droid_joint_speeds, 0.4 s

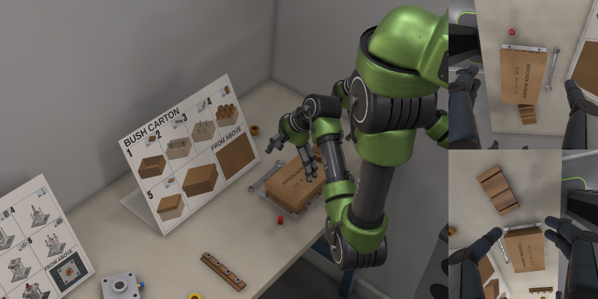R joints -11 -21 134 -10 -74 -166, 376 -181 167, 0 0 -100, -100 6 0, 65, tips 0 -42 145, 12 41 147, -12 41 147. L joints -37 -10 125 -23 -82 -146, 389 39 167, 0 0 -100, 100 1 0, 126, tips 0 75 145, 12 -75 146, -12 -75 146. Torso joints 752. Base. Camera -241 997 1249, 50 -54 -68, -73 -69 2

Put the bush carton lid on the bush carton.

done
